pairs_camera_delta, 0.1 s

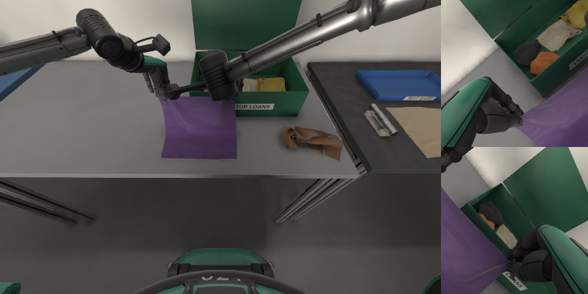R 20 -154 507, 25 31 92, -9 -94 34, 0, tips 14 43 125, 24 52 126, 3 51 125, -13 47 122, -28 49 109. L -168 -161 514, 8 62 78, -16 78 -60, 0, tips 13 -41 126, 21 -50 126, 4 -49 126, -13 -47 122, -28 -49 110. Base. Head 0 46. Camera 473, 0 -59 -81

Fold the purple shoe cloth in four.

R: position x=+0 y=-1 z=+28 rotation rx=+0.3 ry=-0.2 rz=+0.0 thumb thumb_x=+2 thumb_y=+16 thumb_z=-6 index index_x=-3 index_y=-12 index_z=-5 middle middle_x=+1 middle_y=-4 middle_z=-2 ring ring_x=+0 ring_y=+1 ring_z=+0 little little_x=+0 little_y=+1 little_z=+0 | L: position x=-1 y=-1 z=+28 rotation rx=+0.4 ry=-0.2 rz=+0.0 thumb thumb_x=+4 thumb_y=-21 thumb_z=-7 index index_x=-1 index_y=+12 index_z=-4 middle middle_x=+1 middle_y=+6 middle_z=-3 ring ring_x=+0 ring_y=+0 ring_z=+0 little little_x=+0 little_y=+0 little_z=+0 | base forward=+0 left=+0 turn_left=+0.0 | head pan=+0.0 tilt=-0.1
